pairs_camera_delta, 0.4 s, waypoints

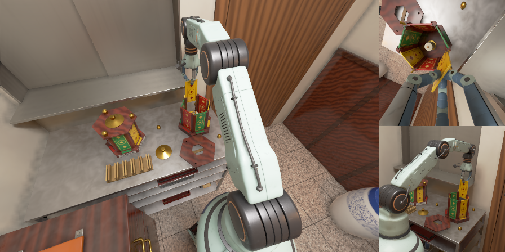R 10 -241 804, 1 67 74, -33 -70 63, 1, tips 0 -10 147, 6 5 145, -5 5 146. Base. Head -34 51. Camera 756, 0 -62 -78

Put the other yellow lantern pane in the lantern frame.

position x=+0 y=+44 z=+55 grip=+2 thumb thumb_x=+0 thumb_y=+15 thumb_z=-8 index index_x=-15 index_y=-10 index_z=-10 middle middle_x=+15 middle_y=-12 middle_z=-11 | base forward=+0 left=+0 turn_left=+0.0 | head pan=+0.1 tilt=+0.0
